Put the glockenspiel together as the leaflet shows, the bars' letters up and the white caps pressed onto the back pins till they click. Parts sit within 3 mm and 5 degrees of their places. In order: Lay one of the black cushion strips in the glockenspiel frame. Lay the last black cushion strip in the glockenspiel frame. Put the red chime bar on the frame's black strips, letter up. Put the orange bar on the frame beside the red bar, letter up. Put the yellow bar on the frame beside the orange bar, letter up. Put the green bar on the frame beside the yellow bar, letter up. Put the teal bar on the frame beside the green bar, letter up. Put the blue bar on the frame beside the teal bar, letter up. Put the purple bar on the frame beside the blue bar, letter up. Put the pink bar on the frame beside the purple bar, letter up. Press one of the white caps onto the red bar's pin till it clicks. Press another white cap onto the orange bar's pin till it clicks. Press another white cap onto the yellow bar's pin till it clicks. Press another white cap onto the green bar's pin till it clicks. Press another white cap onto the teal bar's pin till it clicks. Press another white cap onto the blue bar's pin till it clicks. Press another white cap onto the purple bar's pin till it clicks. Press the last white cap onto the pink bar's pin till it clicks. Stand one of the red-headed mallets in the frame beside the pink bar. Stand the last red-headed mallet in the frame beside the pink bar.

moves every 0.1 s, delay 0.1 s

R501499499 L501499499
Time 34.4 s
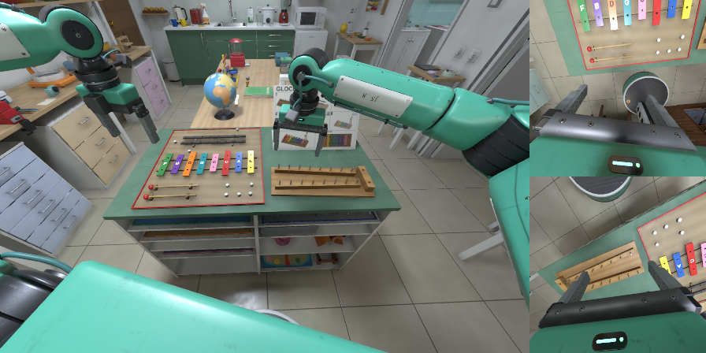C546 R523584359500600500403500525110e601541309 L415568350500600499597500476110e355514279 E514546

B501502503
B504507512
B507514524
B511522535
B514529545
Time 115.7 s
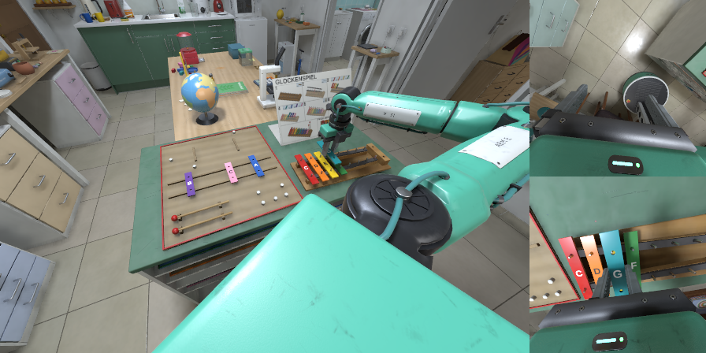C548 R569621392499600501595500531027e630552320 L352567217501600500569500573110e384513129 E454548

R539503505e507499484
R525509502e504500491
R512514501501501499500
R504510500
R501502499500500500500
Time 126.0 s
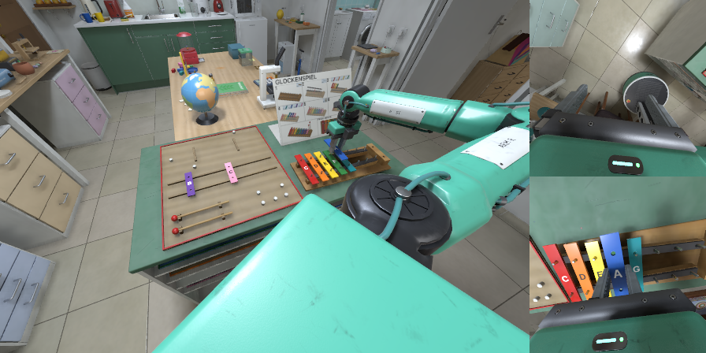C548 R578621396499600501595500531027e630551320 L352567217501600500569500573110e384513129 E454548

R543500501500501499500e508501482
R538503501
R524510501500501500500
R511514500
R503509499
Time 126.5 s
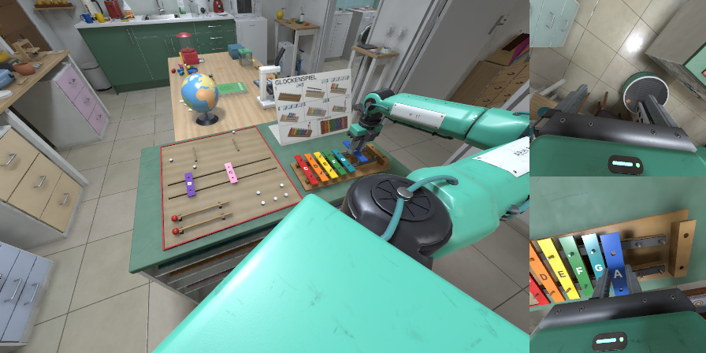C548 R594626397500600500595500530027e632552314 L352567217501600500569500573110e383513129 E454548

R501502499
hold
hold
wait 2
R500500499
R500502499
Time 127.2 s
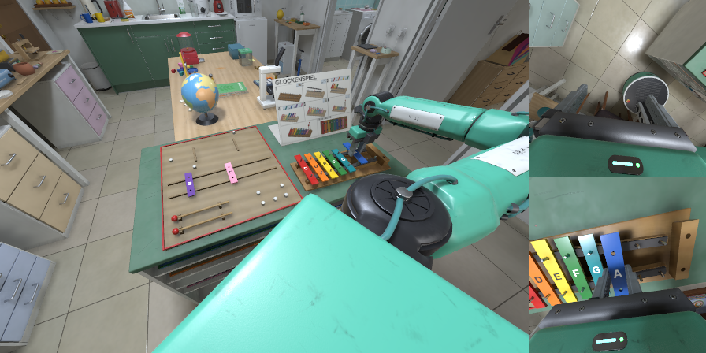C548 R594626397500600500595500530027e632552314 L352567217501600500569500573110e384513129 E454548

R500504499
R500505499
R500505499
R500504499
R501504499
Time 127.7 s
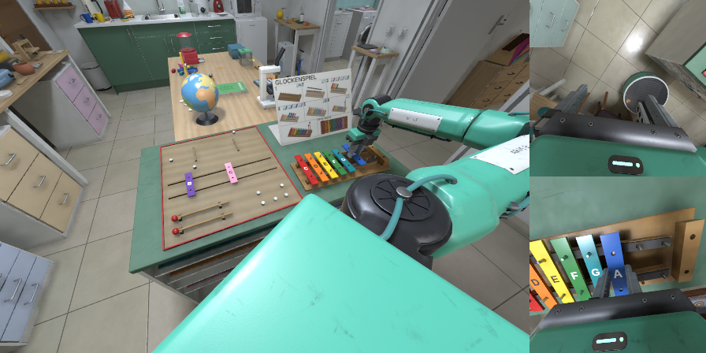C548 R594629397500600500595500530027e632552315 L352567217501600500569500573110e383513129 E454548

R501504499
R500504499
R500504499
R500504499
R500504499e500503500
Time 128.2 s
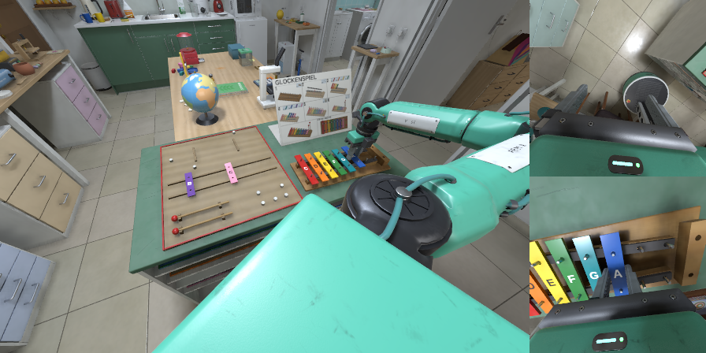C548 R594632397500600500595500530027e632552316 L352567217501600500569500573110e383513129 E454548

R500503499e500503500
Re500501500
hold
hold
R500499499500500500510
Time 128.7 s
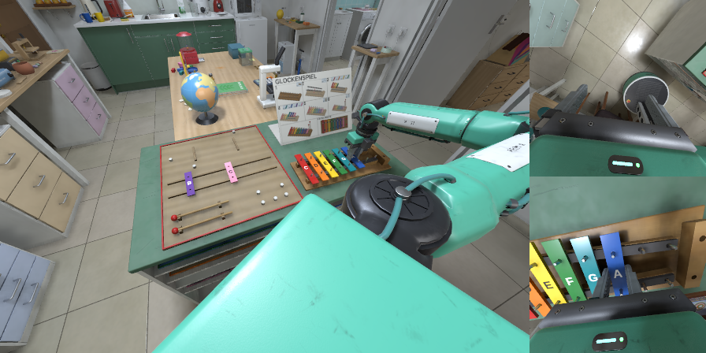C548 R594633397500600500595500530027e632551316 L352566217501600500569500573110e384513129 E454548

R500499499500500500507
hold
hold
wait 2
R501487499
R499474499501500500512
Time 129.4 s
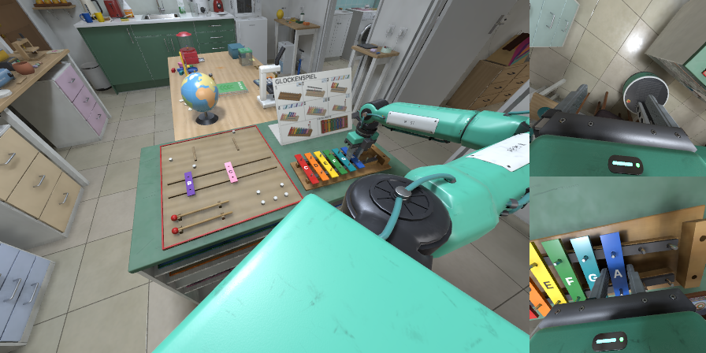C548 R594632397500600500595500530034e632551315 L352566217501600500569500573110e384513129 E454548

R488468497e501499497
R476469494e499500502
R462480492500499500500e496500510
R452492491e492502519
R449498490e490502522
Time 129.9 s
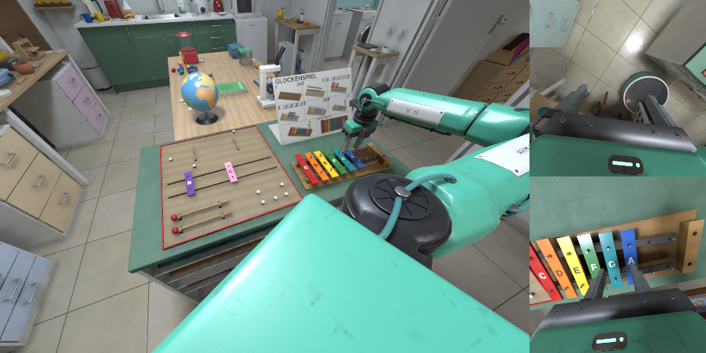C548 R581619395500600501595499530046e631551318 L352567217501600500569500573110e384513130 E454548

R447499489499499500500e488504526
R447498489
R447497490
R448499489
R447498489500499500500
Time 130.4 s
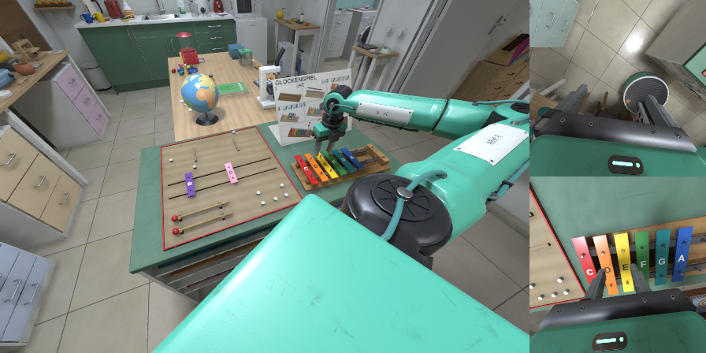C548 R552619389501600500595499531046e623553334 L352568217501600500569500573110e384513129 E454548

R448499489
R448500489
R448500490500499501500
R448501490
R448501490
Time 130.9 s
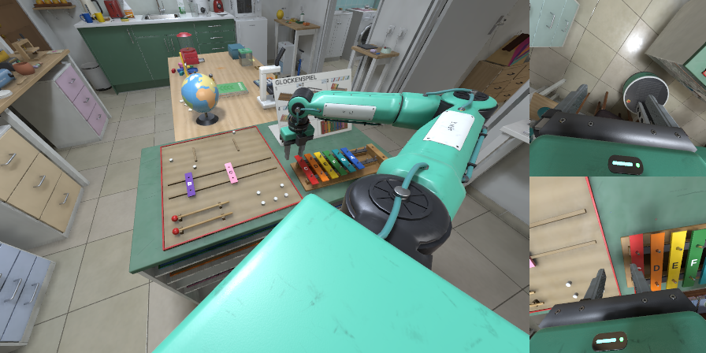C548 R522619384501600500594499533046e606556353 L352568217501600500569500573110e384513129 E454548

R448501490501499500500
R448502489
R449503489
R448503490e452504526
R448503490500499501500e449502523
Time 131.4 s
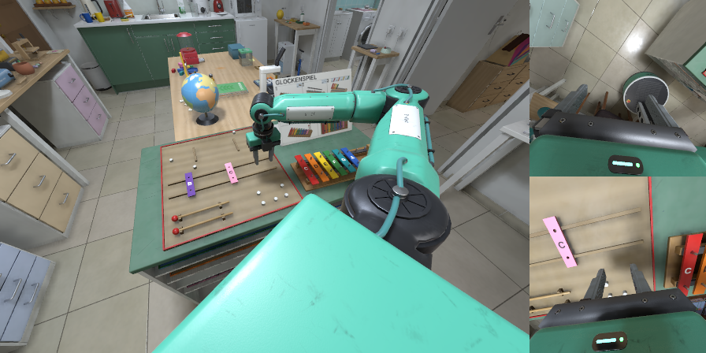C548 R493621378501600501594499534046e582559369 L352567217501600500569500573110e384513129 E454548

R448502490
R448503490500499500500
R448503490500499500500
R448503490
R448503489
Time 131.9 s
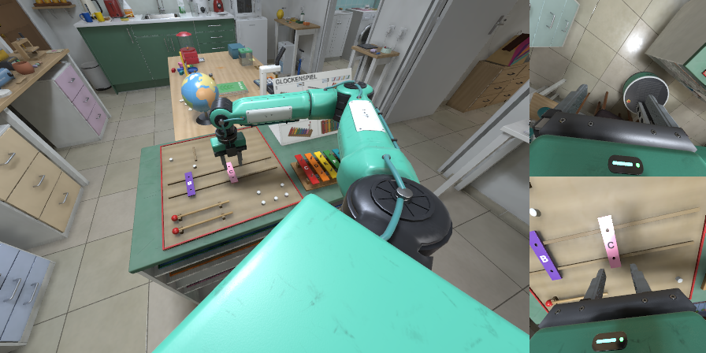C548 R464622373501600501594499535046e553562377 L352567216501600500569500573110e384513129 E454548

R448503490500499501500
R449503490e447502500
R449503490
R455504492501499501500
R462506493
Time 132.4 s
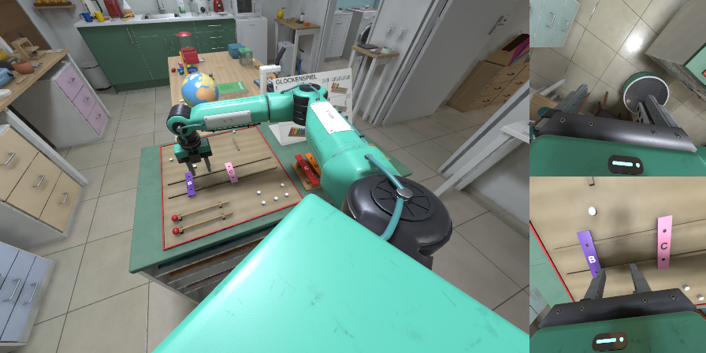C548 R435625368501600500593499536046e524564377 L353567216501600500569500573110e385513129 E454548

R476511495
R489515497
R498511499
hold
hold
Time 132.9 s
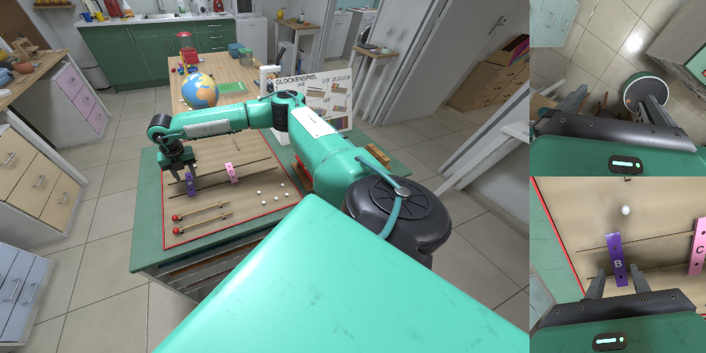C548 R425631366501600501593499537046e517567375 L353567216501600500569500573110e385513129 E454548

hold
hold
hold
R502499501
hold
hold
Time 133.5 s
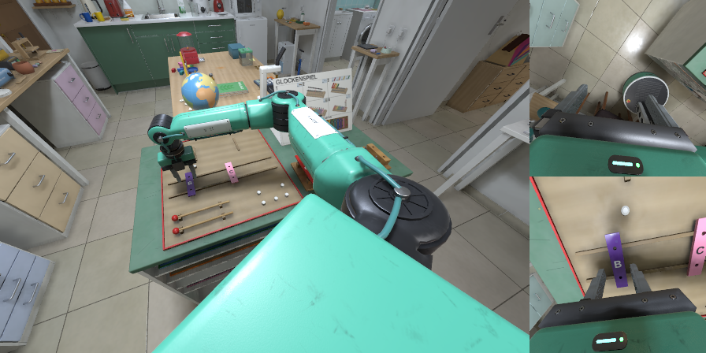C548 R425630366500600501593499537046e518567375 L353567216501600500569500573110e385513129 E454548

hold
R502506500
R502513500
R502516500499500500500
R501514500
R501512500
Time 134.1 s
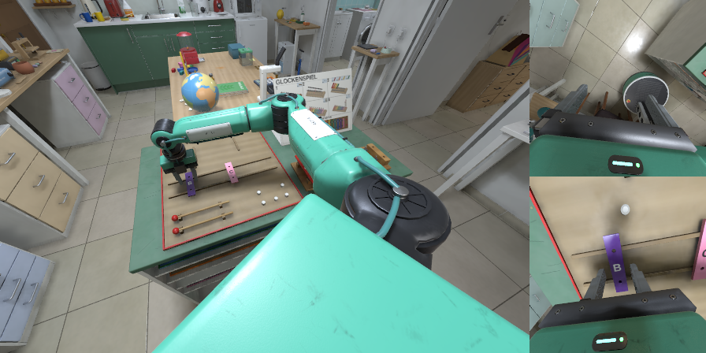C548 R426636366501600500593499537046e517570375 L353567216501600500569500573110e385513129 E454548

R501509500
R501506500
R501504500
hold
hold
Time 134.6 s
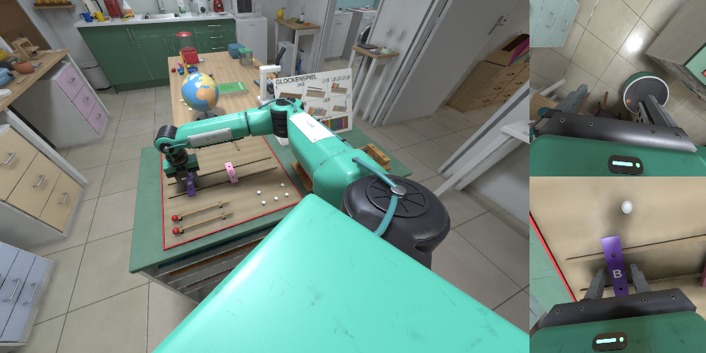C548 R426640366501600500593499537046e517571374 L353567216501600500569500573110e385513129 E454548

R502499500500500500460
R502499500500500500460
R501499500500500500460
R501499500500500500473
hold
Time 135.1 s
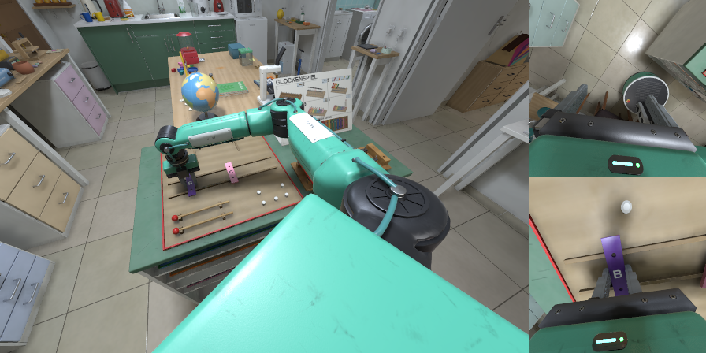C548 R426640366501600500593499537027e517571374 L353567216501600500569500573110e385513129 E454548

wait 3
R501487500
R503474500
R514469502
R527470505
R540480508
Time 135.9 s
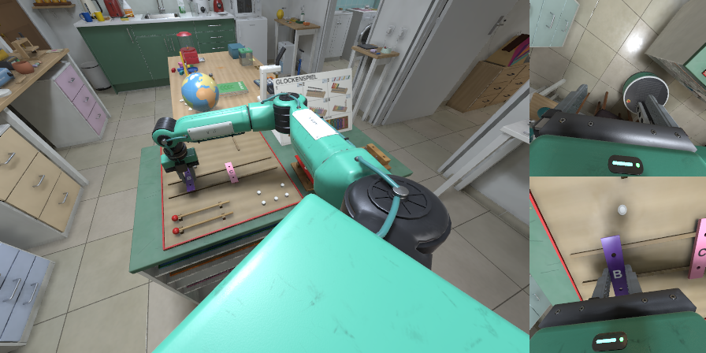C548 R430630367501600501593499537027e524566377 L353567216501600500569499573110e385513129 E454548

R549490509500501500500e547490506
R553495509
R554495509
R553494510
R553495510
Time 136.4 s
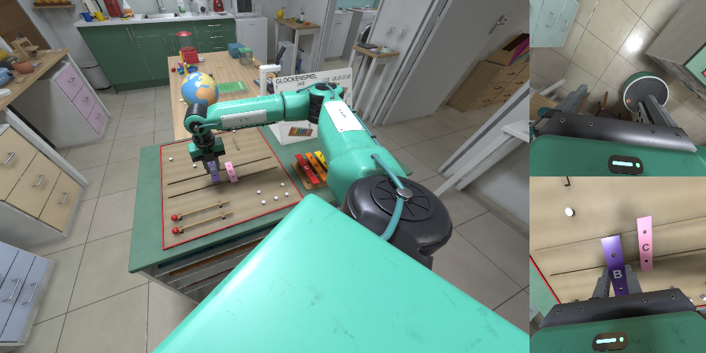C548 R456624372500600501593500536027e552562377 L352566216501600500569500573110e385513129 E454548

R554495510500501500500
R553495509
R553495509
R552495509500501499500
R552495510
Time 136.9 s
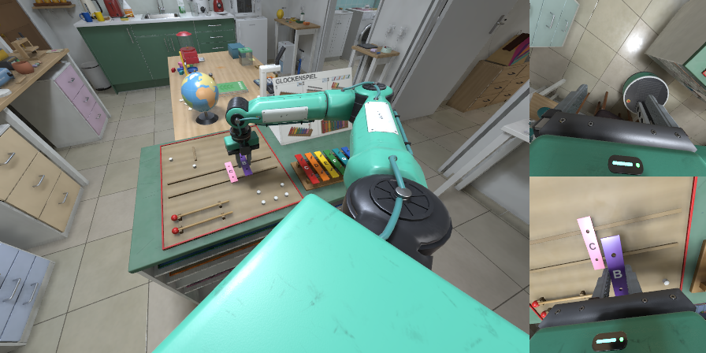C548 R486622378500600501594500535027e581559369 L352566216501600500569500573110e384513129 E454548

R553495510
R552496509
R552496509500501500500
R552496509
R553497509
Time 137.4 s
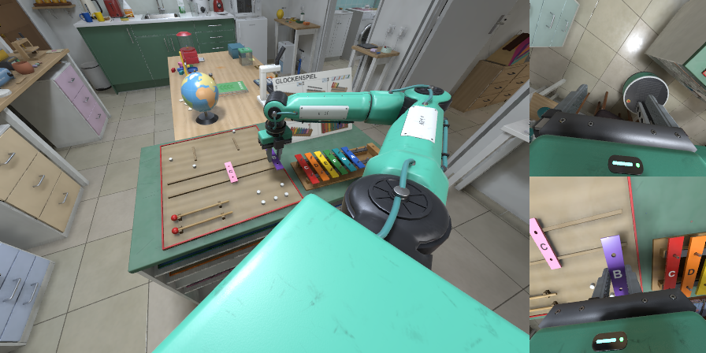C548 R515620383500600501594500533027e605556354 L352566217501600500569500573110e384513129 E454548

R552498509
R552498510500501500500
R552497510
R553498509e525496468
R553499509500501499500e521498470
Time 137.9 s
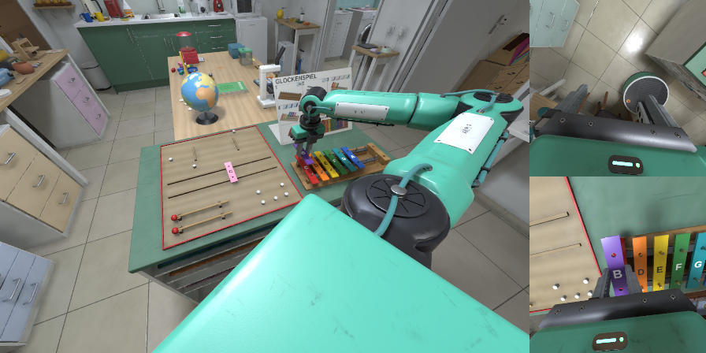C548 R544619389500600501595500533027e622552335 L352566217501600500569500573110e384513129 E454548

R553499510e518499472
R553500509
R552500509
R552500509500501500500
R552499509e510500479
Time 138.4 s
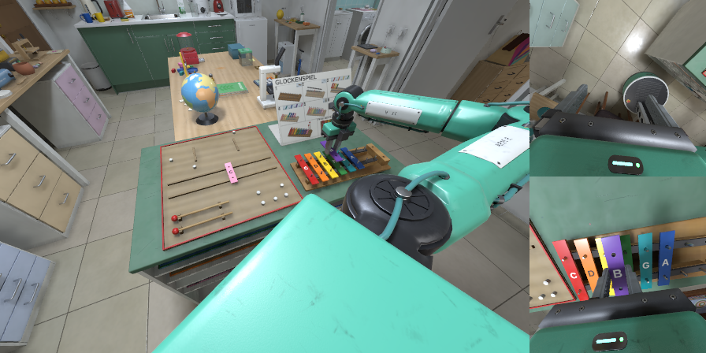C548 R573621394500600500595500532027e630551321 L352567217501600500569500573110e384513129 E454548

R552499509
R551500509501501500500
R547501508
R539503506
R524509504e501504498
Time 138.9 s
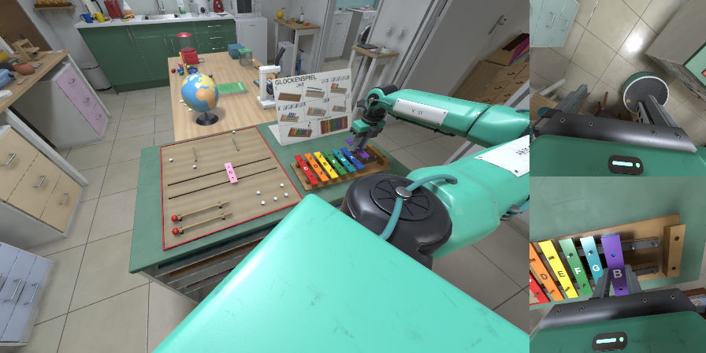C548 R600622399500600501595500530027e633550313 L352567217501600500569500573110e383513129 E454548

R512514501
R504510500
hold
hold
hold
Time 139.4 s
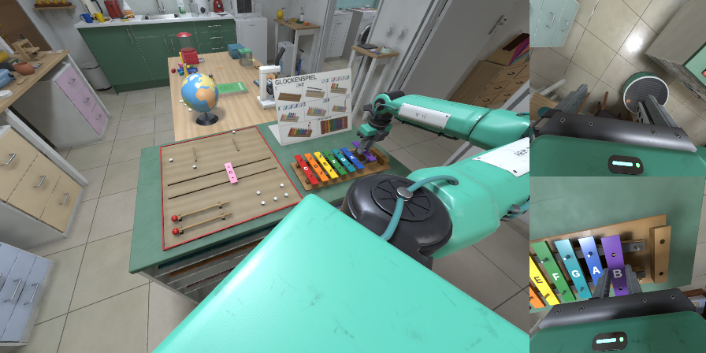C548 R605626400500600501595500530027e633552313 L352567217501600500569500573110e383513129 E454548

hold
hold
hold
R499499498
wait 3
R500500499
R500502499499500499500
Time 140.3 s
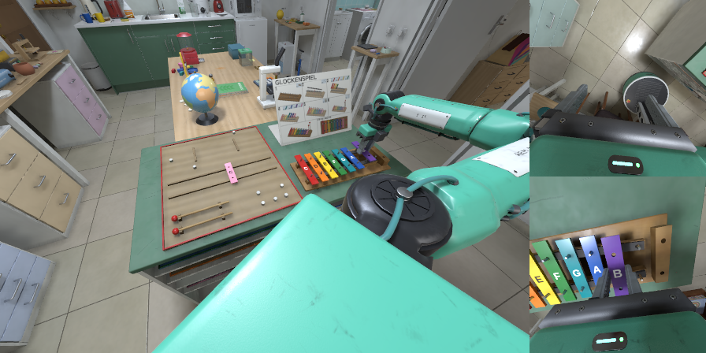C548 R605626400500600501595500530027e633552313 L352567217501600500569500573110e383513129 E454548

R500503499
R500504499
R501504499
R501504499
R500504499
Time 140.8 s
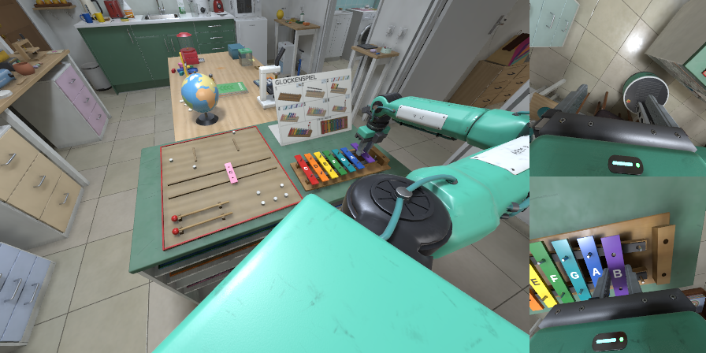C548 R605629400501600500595499530027e632552315 L352567217501600500569500573110e383513129 E454548

R500504499
R500504499
R500504499
R500504499
R500504499
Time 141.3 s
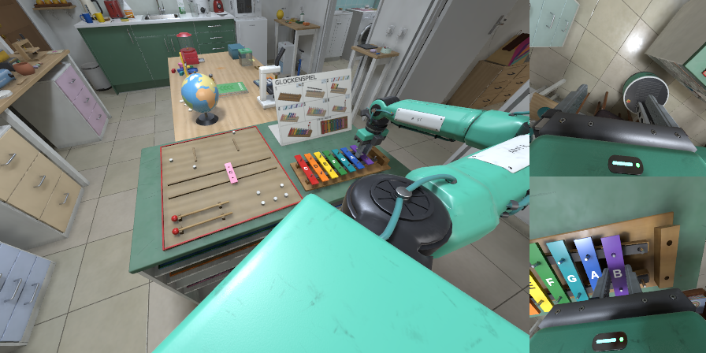C548 R605632400501600500595499530027e632552315 L352567217501600500569500573110e383513129 E454548

R501503499
hold
hold
R500499499
hold
R500499499500500500510
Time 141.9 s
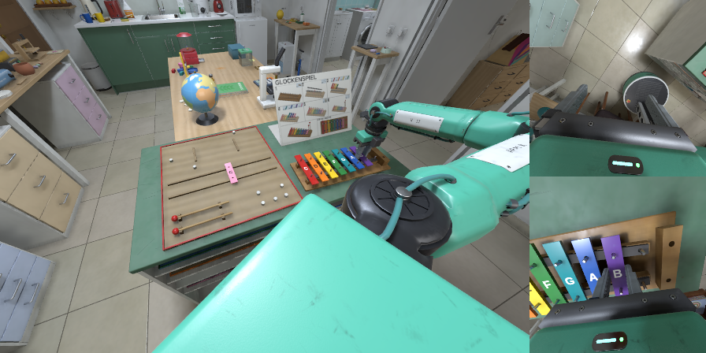C548 R605633400501600500595499530027e632552316 L352567217501600500569500573110e383513129 E454548

R500499499500500500507
hold
hold
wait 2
R500487499
R499475499500500500512e502501495
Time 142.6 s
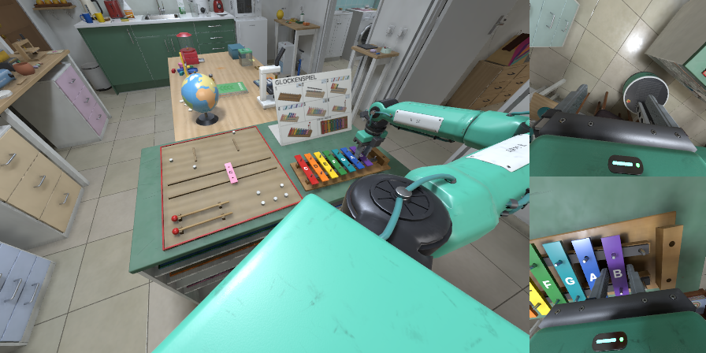C548 R605633400501600500595499530034e632551315 L352567217501600500569500573110e383513129 E454548

R490469497
R478469496
R464479495
R453492494500499500500e495502513
R449498493e493505517
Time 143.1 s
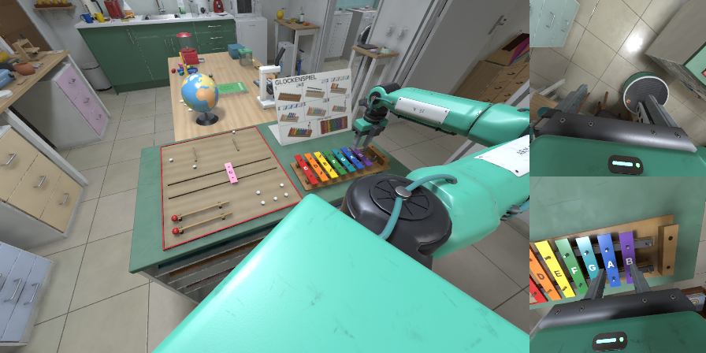C548 R592619399501600500595499530046e631551317 L352567217501600500569500573110e383513130 E454548

R449499492
R449499491500499501500
R449498492
R449498492
R449499492
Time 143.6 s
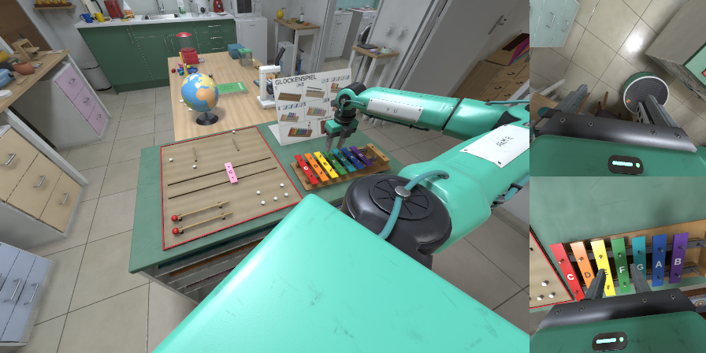C548 R564619395501600500595499532046e626551329 L352567217501600500569500573110e384513129 E454548

R448499492500499500500e481506530
R449499493e478508532
R449499493500499501500
R449500492
R450501492
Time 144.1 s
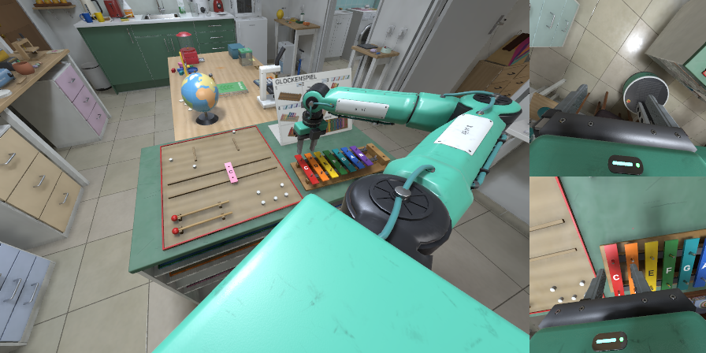C548 R535619391500600500594499533046e613554346 L352567217501600500569500573110e384513129 E454548

R450501492500499500500
R449502492
R449503493
R449504493500499501500
R450505492e456504527
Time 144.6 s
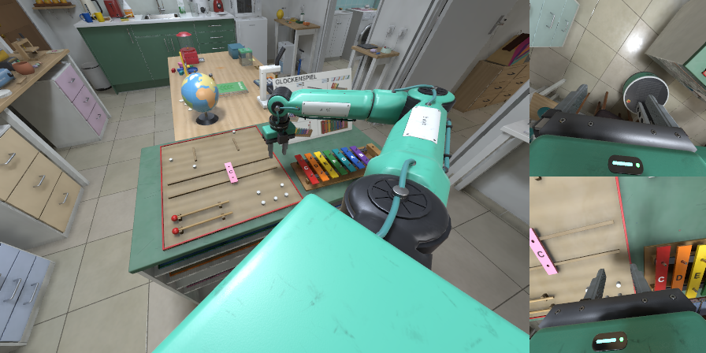C548 R506620387501600500594499534046e593558363 L352567217501600500569500573110e384513129 E454548

R449505492
R449504493
R450505492500499500500
R451506493
R457507494501499501500
